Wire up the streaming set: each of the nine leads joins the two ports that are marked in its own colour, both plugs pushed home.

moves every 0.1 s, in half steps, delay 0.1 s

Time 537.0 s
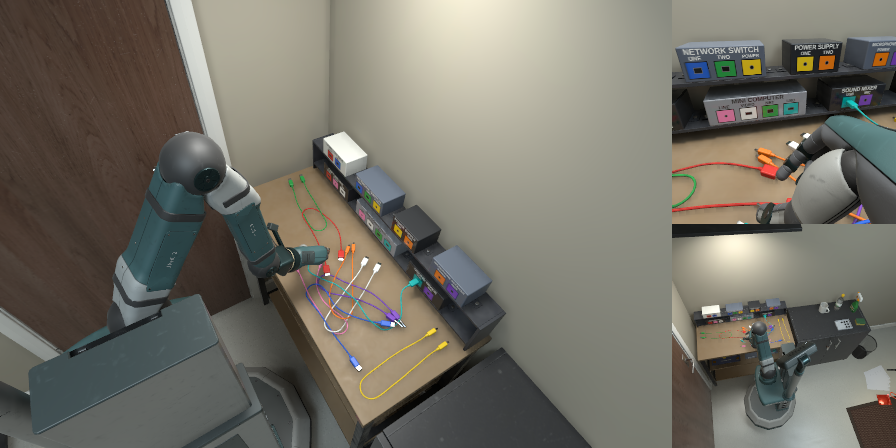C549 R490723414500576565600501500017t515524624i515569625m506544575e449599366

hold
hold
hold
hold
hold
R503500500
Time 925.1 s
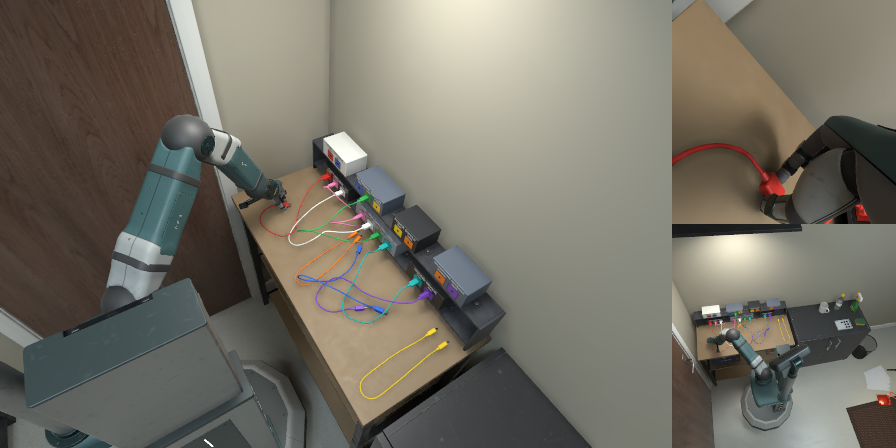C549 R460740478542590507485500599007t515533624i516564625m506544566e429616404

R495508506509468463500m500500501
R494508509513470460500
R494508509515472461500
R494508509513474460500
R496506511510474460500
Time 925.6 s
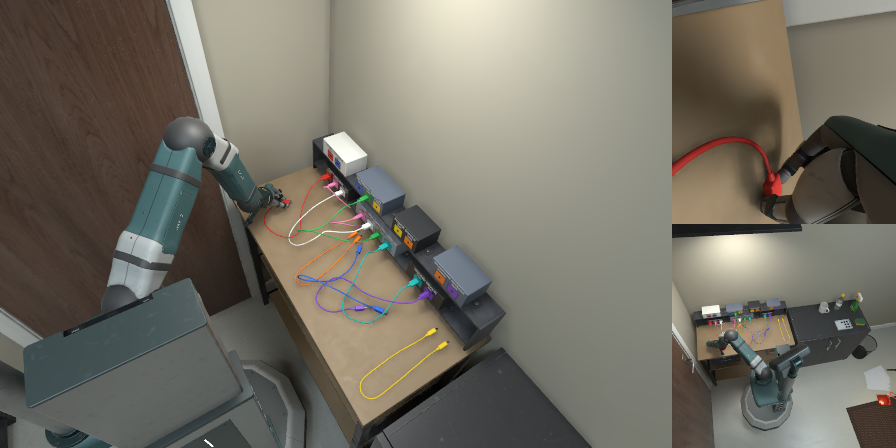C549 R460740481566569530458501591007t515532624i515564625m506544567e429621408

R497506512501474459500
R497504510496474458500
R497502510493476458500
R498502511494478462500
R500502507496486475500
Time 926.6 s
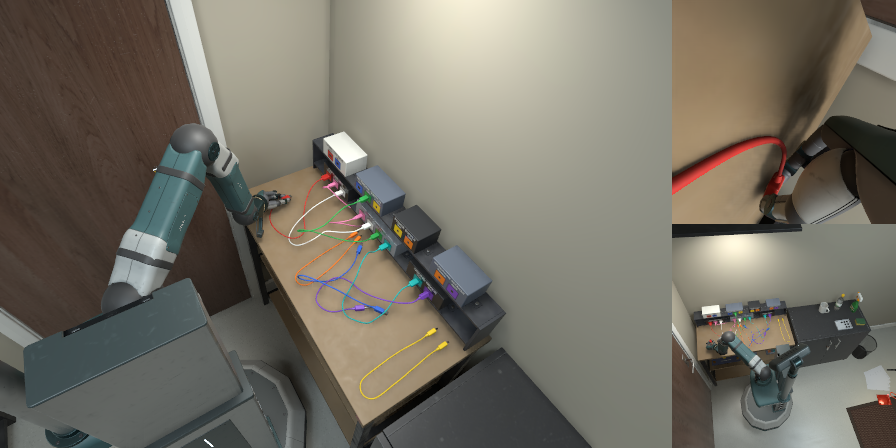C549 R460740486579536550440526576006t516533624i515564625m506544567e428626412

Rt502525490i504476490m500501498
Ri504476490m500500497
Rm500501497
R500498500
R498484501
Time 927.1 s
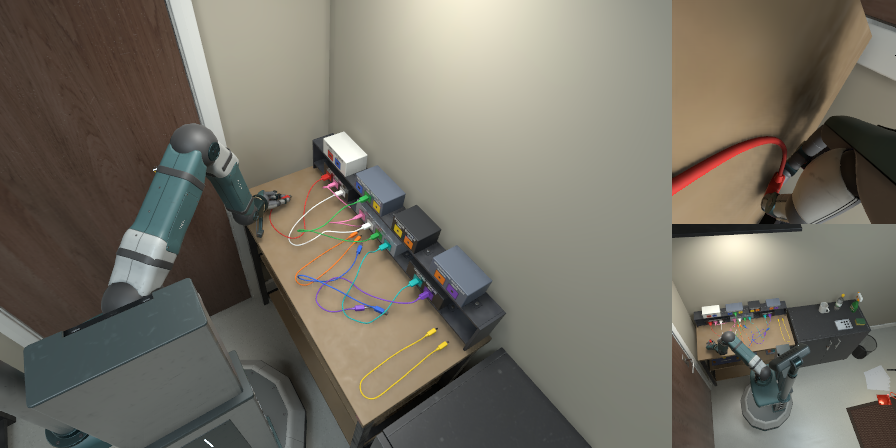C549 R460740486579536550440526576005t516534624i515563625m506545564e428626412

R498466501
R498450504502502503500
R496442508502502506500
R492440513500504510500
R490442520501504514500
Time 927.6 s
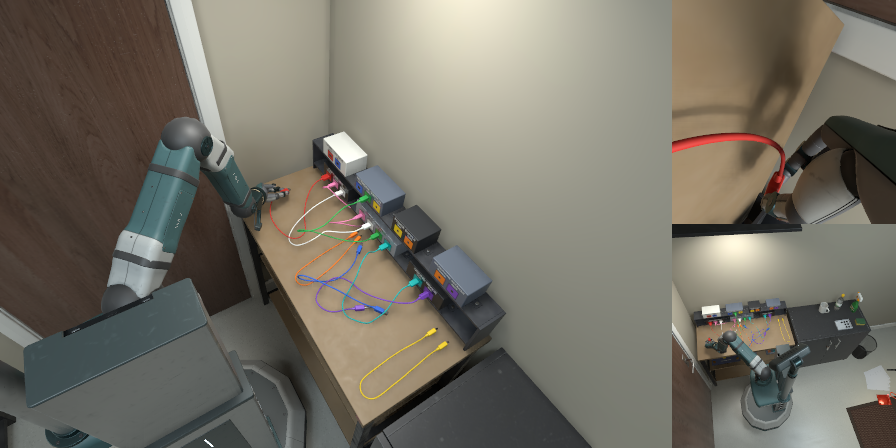C549 R459729487578538549440524576005t516534624i515563625m506545563e425616406

R488454527503506518500
R488472527503506518500
R491488517501504512500
hold
hold
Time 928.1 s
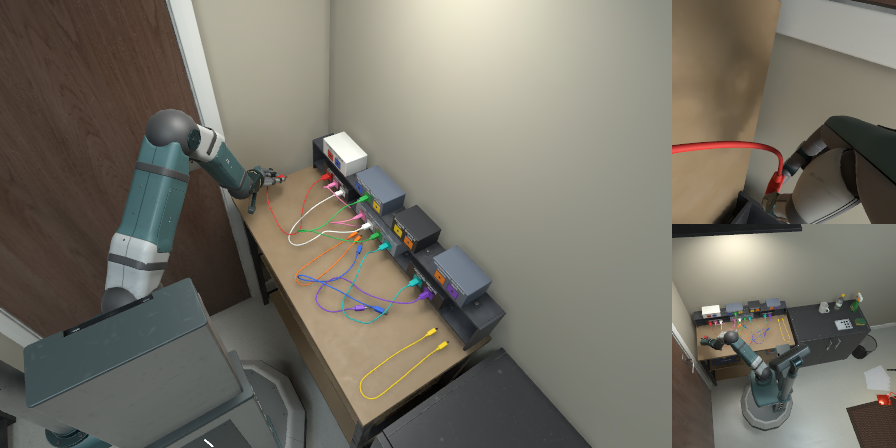C549 R456721492575547547441515579005t516534624i515563625m506545563e423612403

hold
hold
B499500500
B492500500
B479500500
B464500500
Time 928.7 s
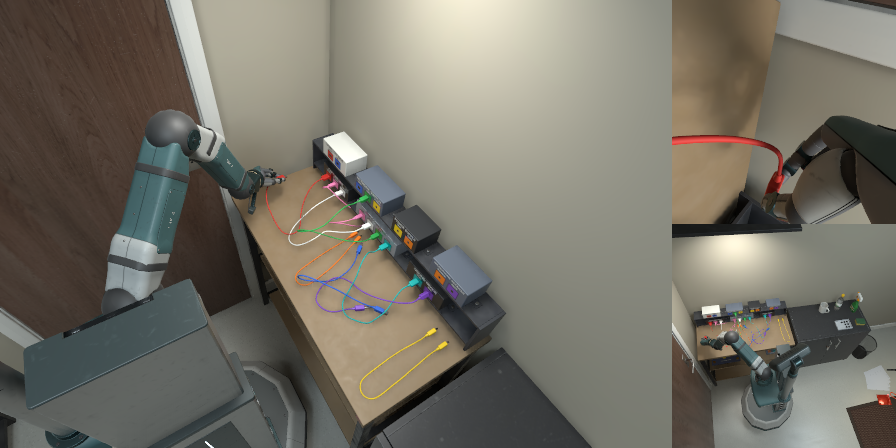C549 R458721489575547547441515579005t516534624i516563625m506545563e425612400

B452500500
B445500500
B441500501
B443500501
B448500501
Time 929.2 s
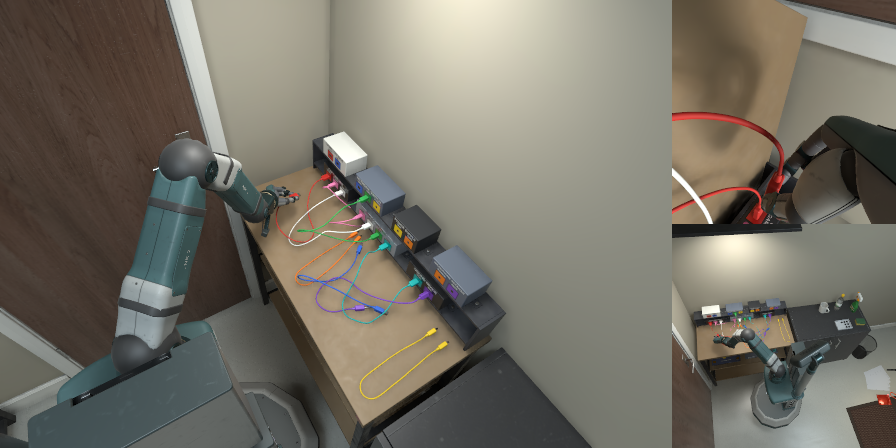C549 R473720464575547547441515579005t516534624i516563625m506545563e440612375

B458500500
B471500500
B486500500
hold
R500502503
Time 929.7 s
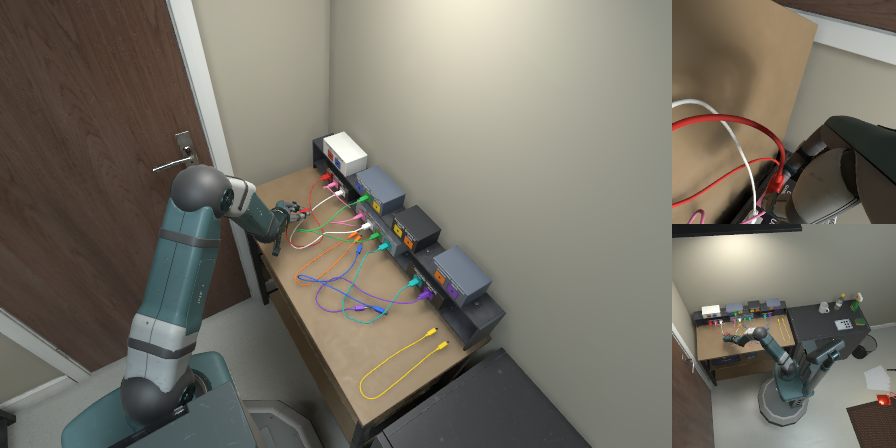C549 R480721452575547547441515579005t516534624i516563625m506545563e447612363

hold
hold
hold
hold
R497486522500498500500
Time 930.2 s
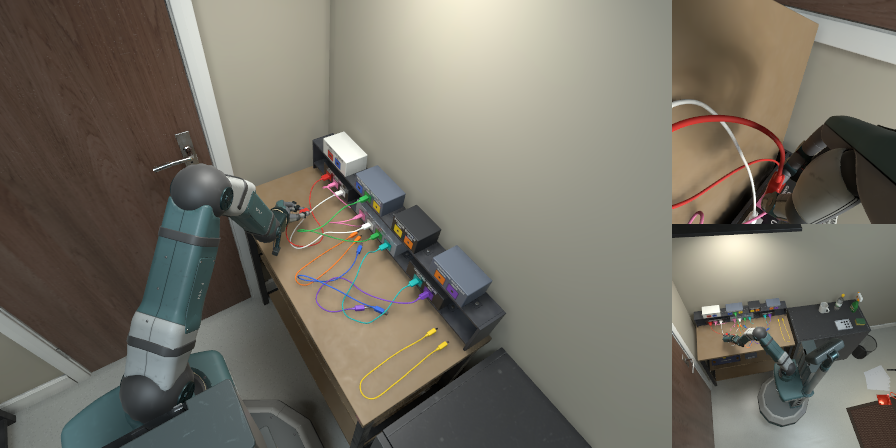C549 R480720453575547547441515579005t516534624i516563625m506545563e447612363

R494470545503498500500
R494460562503496500500
R494456572503496500500
R499454581
R504454585503498500500
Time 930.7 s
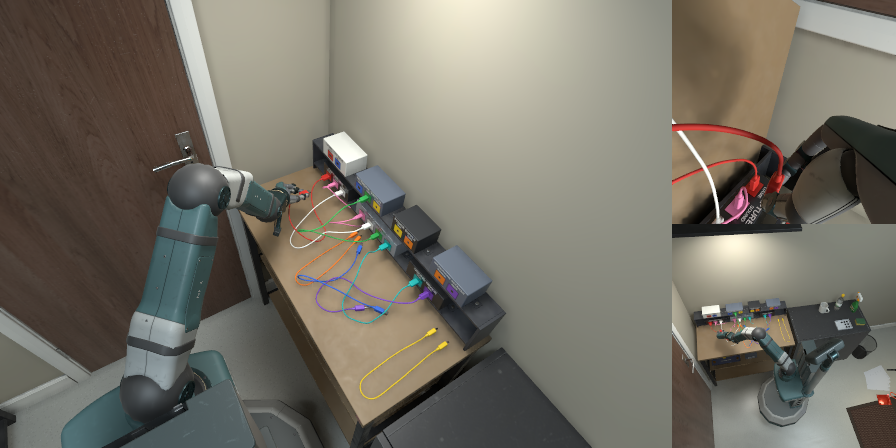C549 R479710470573546550439513578005t516534624i516563625m506545563e445614365

R511460584504500499500
R519466581506500501500
R523478570503502500500t501523491i504475490
R529486561
R531494547503502500500
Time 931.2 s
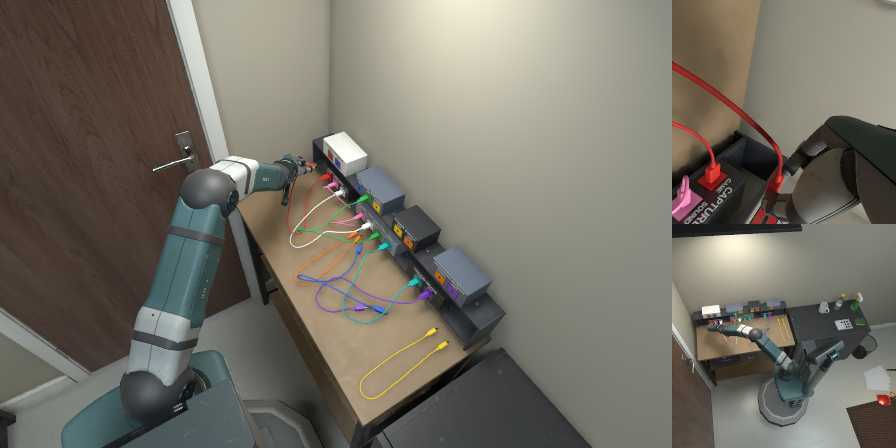C549 R485702490573545550439511579005t515534624i515563625m506545563e447623371

R531500537503504500500
R528504527
R523504517500502500500
R513502510
hold
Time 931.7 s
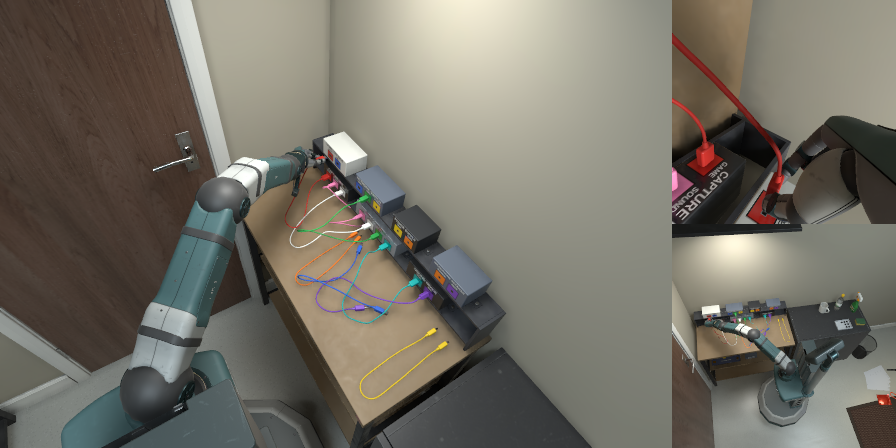C549 R492703497575545549441510580005t515534624i516563625m506545563e450631375

hold
R499500498
hold
R504500502504502502500
R508500504506504505500
R508500504508504507500
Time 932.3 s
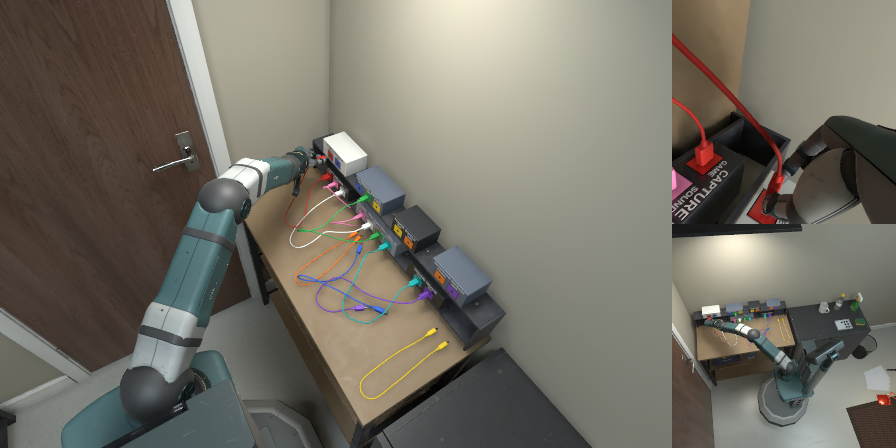C549 R492703498575545549442507581005t515534624i516563625m506545563e450631375

R508500504508504507500
R506500505505504504500
R506500505
R506500505
R508498504
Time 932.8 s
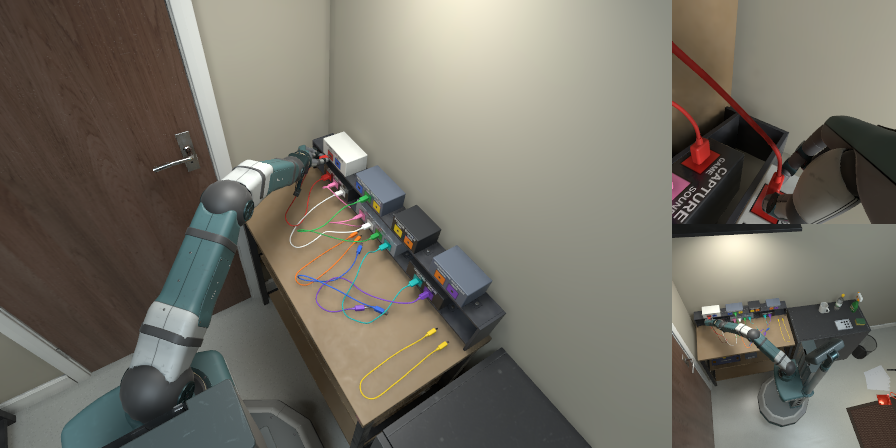C549 R494703499574546549444503583005t515534624i516563625m506545563e451633376

R507498502t503524490i504476490
R505500504
R505500504
R507500502
R507500502
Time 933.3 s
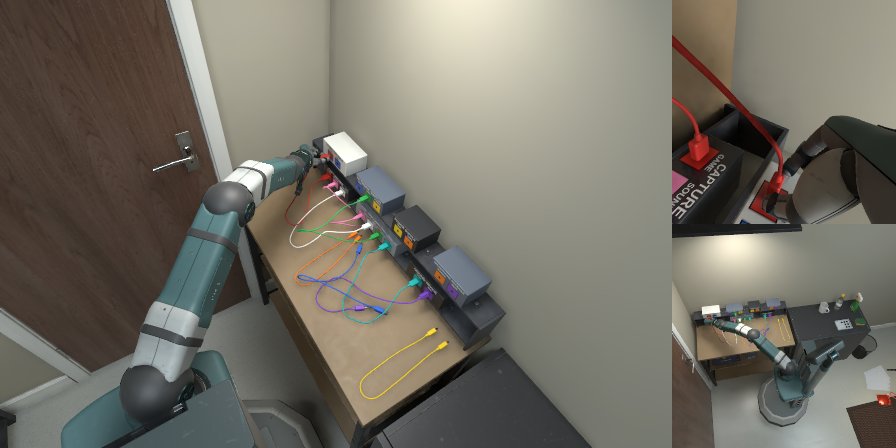C549 R495703500575546548444503583005t515534624i515563625m506545563e452634376

hold
hold
Rt503525489i505474489
R507502502
R508502504
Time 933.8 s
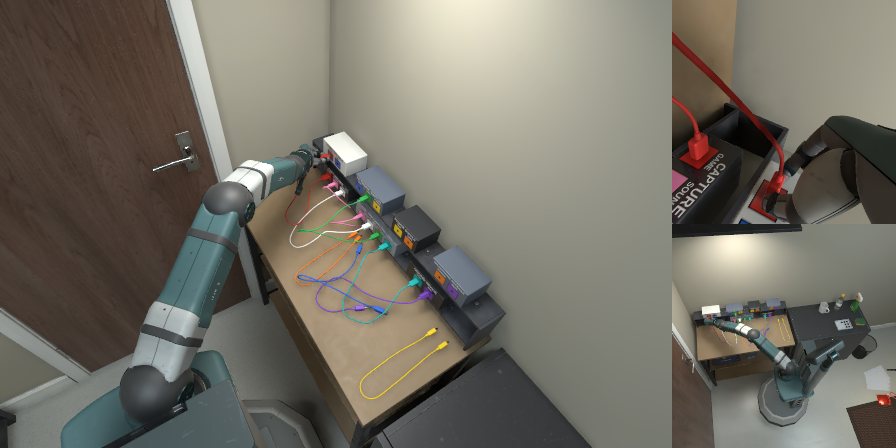C549 R495703500575546548444503583005t516534624i515563625m506545563e452634376

R510502503
R510502503
R511502504500502500500
R511502504
R511502504
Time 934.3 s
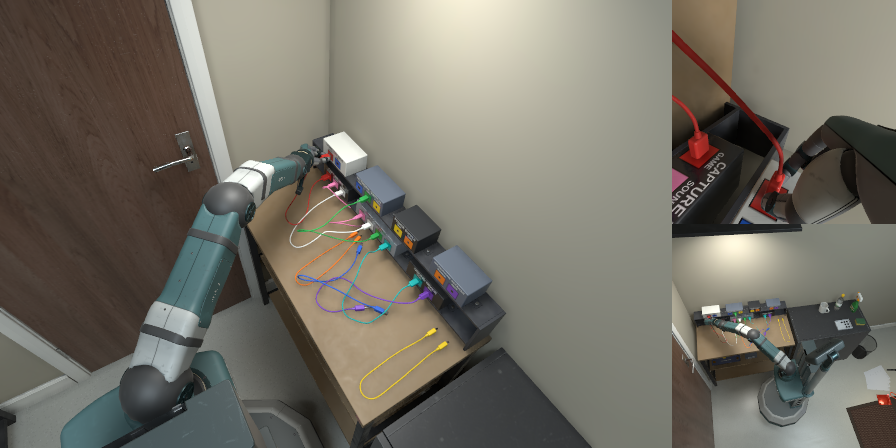C549 R496703500575546548445503583004t516535624i515563625m506545563e452635376

R512502503
R514502505
hold
R514502505
R515502506t500525490i505473489
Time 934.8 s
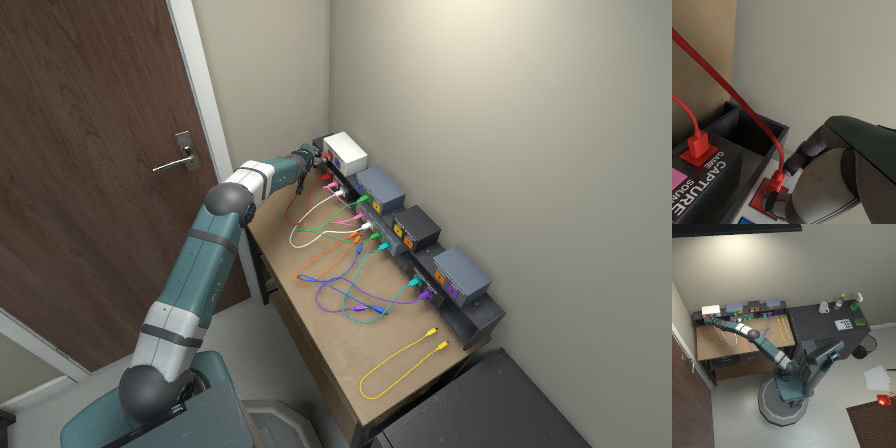C549 R496703500575546548445503583004t517535624i515563625m506545563e452635377

hold
hold
Rt501527489i505472488
Rt501528488i505471487
R512500503
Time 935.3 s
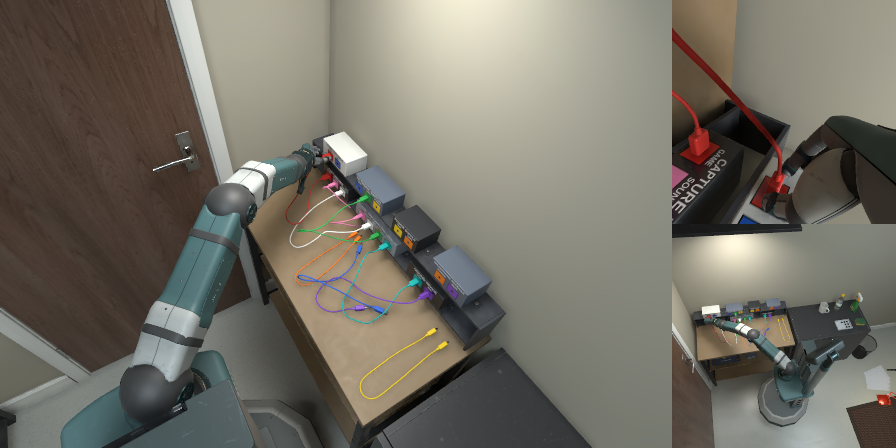C549 R497703500575546548445503583005t516535624i516563625m506545563e452636377

hold
R514502505i504470486
hold
R515502504
R516502505
hold
R516502505
hold
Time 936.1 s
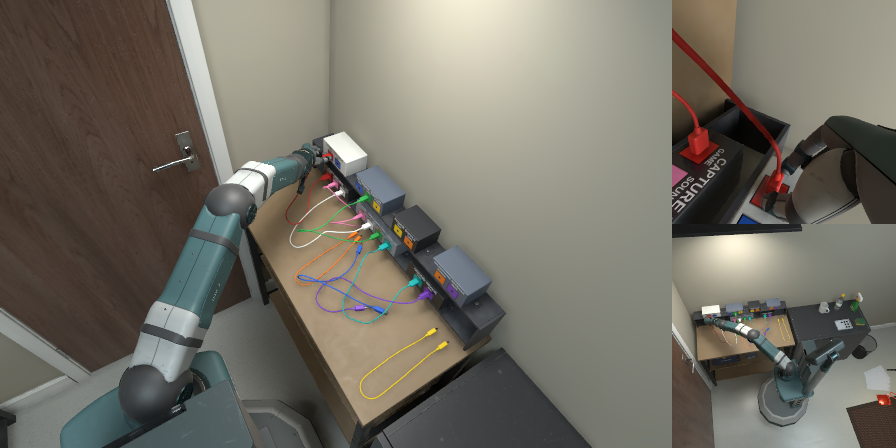C549 R497703501575546548445503584004t516535624i517563625m506545563e452636377

Rt503529487i504471487
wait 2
R510500503
R504500499t502522491i504478491
R504500499t500508498i501492498
R506500498t500499500i500501500
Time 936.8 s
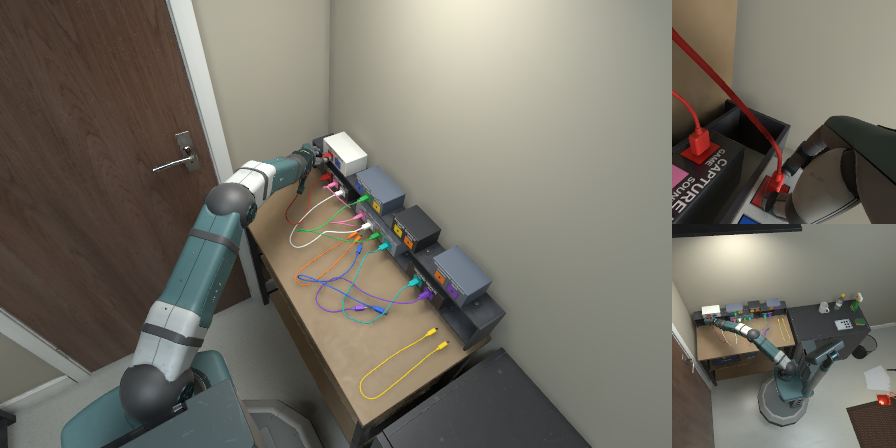C549 R497703500575546548445503583005t516535624i515564625m506545563e452635377

Rt500496500i500502500
R502498499t500495500i500504500
R495494496t499490500i500505500m500498503
R486486491500498500500i500506500m500500506
R475476484i500502500m500500506
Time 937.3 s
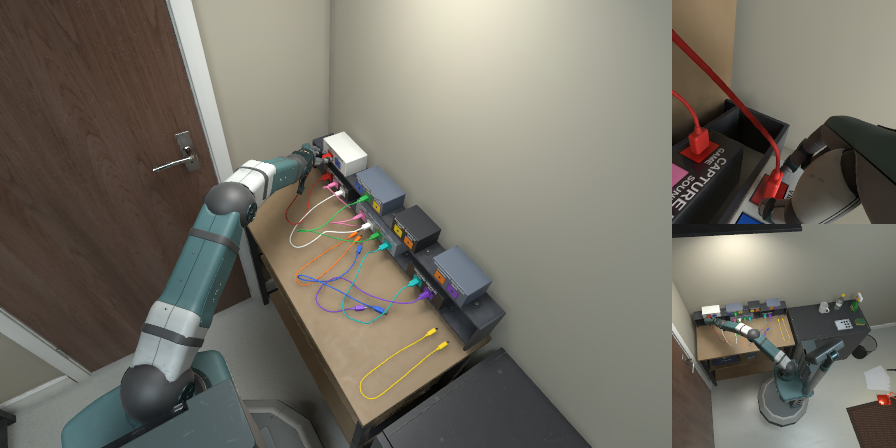C549 R496701499575546548445503583017t515526624i515571625m506544566e452633376

R468468474500496500500t500501500i500496500m500500509
R467466457500498503500t500508499i501492499m500499505
R476466438498502507500t500502500i500497500m500499504
R498472414496508511500t500507499i501493499m500500501
R515478394495512514500t501517495i502483495m500500497
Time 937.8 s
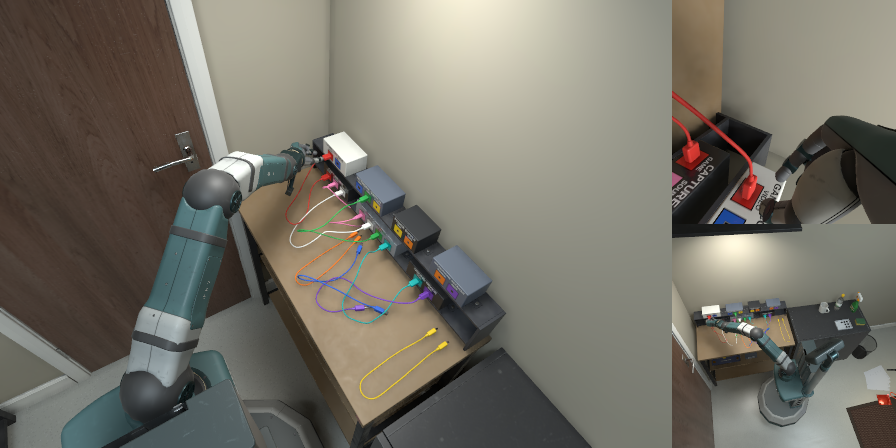C549 R490693482573550546446501584008t515531623i516564625m506543574e448616366

R527484384494516515500t500503500i500496499m499500500
R537488379493520518500t500493502i499506502m500500501
R543494377492522519500
R550498377492524519500i499507502
R553502377493526518500
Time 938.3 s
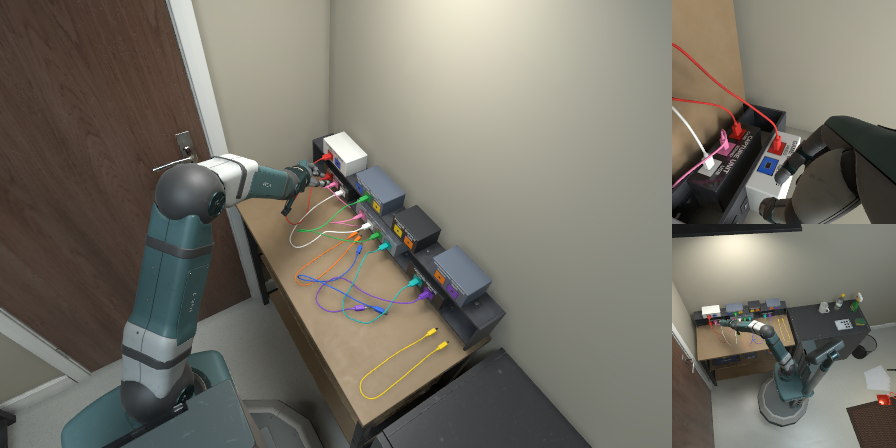C549 R498691453571563532461498592012t515528624i515566626m507543574e449599348

R554502379494528519500
R557504379494530519500
R559506380494530519500
R559508380496532518500
R559510380496534518500
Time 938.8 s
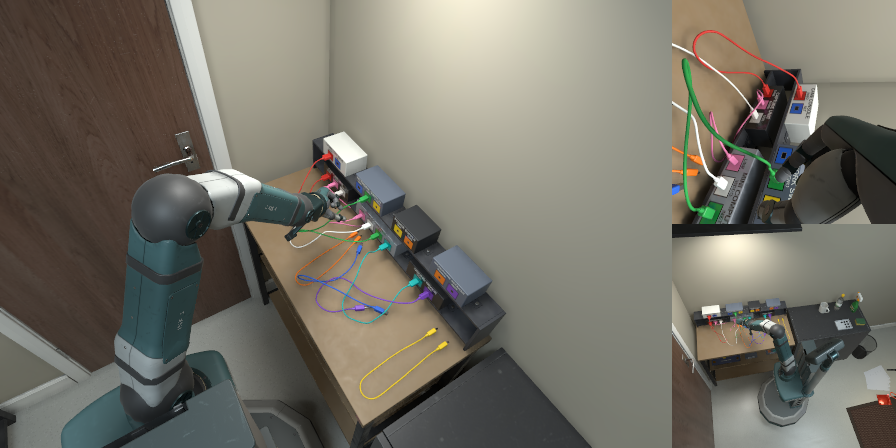C549 R511692420565575511487497599013t515527624i515567626m507544574e449591332

R562512380496536518500
R565514380498538517500
R565516380498538517500
R565518380499540518500
R565522380500540517500
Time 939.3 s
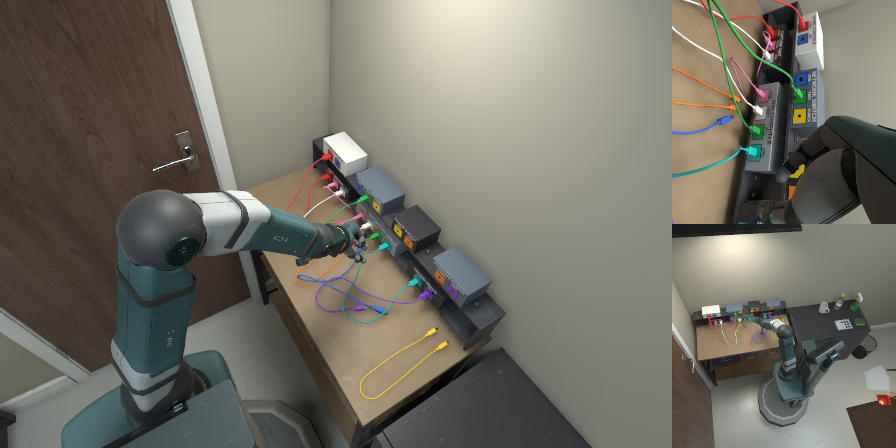C549 R526697389551585490521499598013t515527624i515567626m507544574e451588322

R565526383499540516500
R562528390501538514500
R558528398502536513500
R551532411501532512500
R543536425502526509500
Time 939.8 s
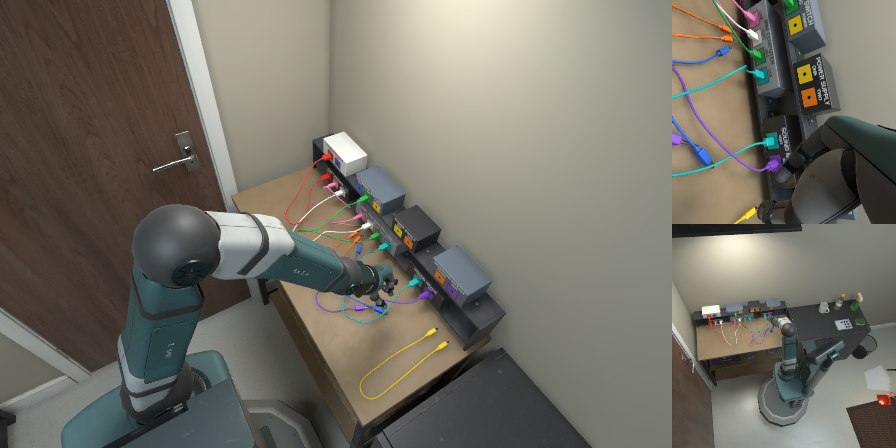C549 R541706360532592477554503584013t515527624i515567626m507544574e459590318

R535540441499520506500
R526540458501514504500
R515526476
hold
hold
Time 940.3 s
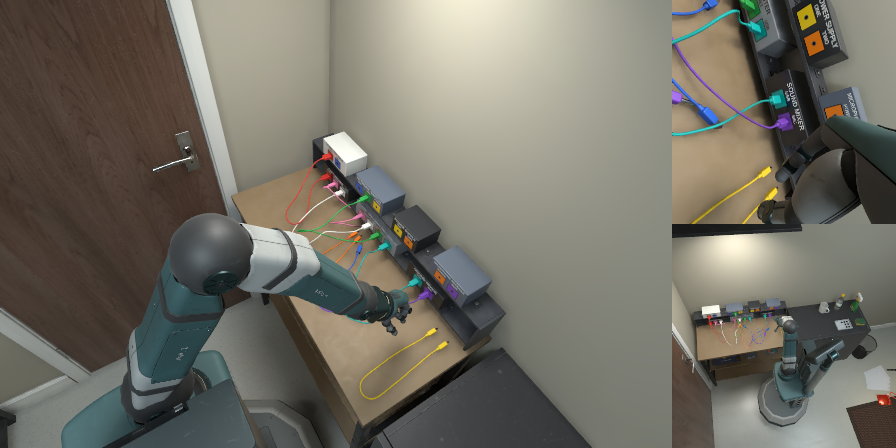C549 R545712353528593474561504579013t515527624i515567626m507544574e466593318

hold
R502500499500500500500 B501500500
B510500500
B525500500
B539500500
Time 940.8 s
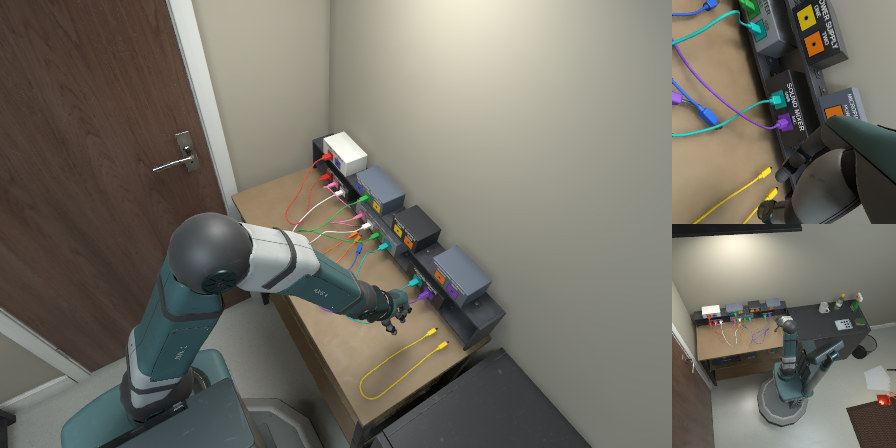C549 R543712356528593475561504579013t515527624i515567626m507544574e463593322

B548500500
B548500500
B540500500
B526500500
hold
